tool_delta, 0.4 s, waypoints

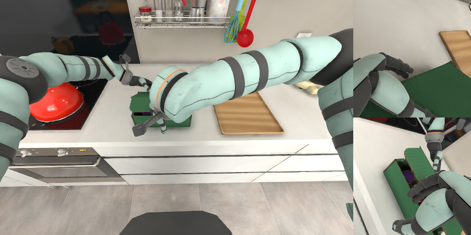R -51 316 248, 0 100 -2, -44 2 90, 42, tips 13 12 104, 17 67 105, 4 65 105. L -89 360 464, 79 32 -52, -28 -55 -78, 77, tips 13 5 104, 17 -85 105, 4 -84 105. Base. Head -2 42. Camera 1364, 0 76 65, 100 0 0

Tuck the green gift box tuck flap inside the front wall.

R488526538477500501502t500500500i500500500m500504501 L498499500499500500497t494497500i500500500m500500500 B500500501
